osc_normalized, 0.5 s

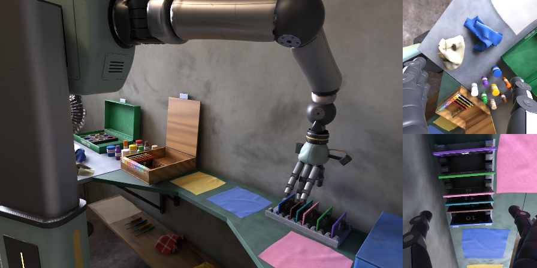R 239 -665 116, 0 0 -100, -90 44 0, 123, tips 0 -71 145, 23 102 130, 0 69 147, -23 103 129. L 367 371 303, -1 0 -100, 97 25 -1, 126, tips 0 76 145, 23 -74 147, 0 -74 147, -23 -74 147. Base. Camera -543 -585 454, 92 32 -24, 33 -94 2

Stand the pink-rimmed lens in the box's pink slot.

[-0.027, -0.072, -0.145, -0.004, 0.016, 0.001, -0.95, 0.000, 0.000, 0.000, 0.000, 0.000, 0.000, 0.000, 0.000, 0.000, 0.000, 0.000, 0.000, 0.002, -0.003, 0.000, 0.000, 0.000, 0.000, -1.00, 0.000, 0.000, 0.000, 0.000, 0.000, 0.000, 0.000, 0.000, 0.000, 0.000, 0.000, 0.000, 0.000, 0.000, 0.000]
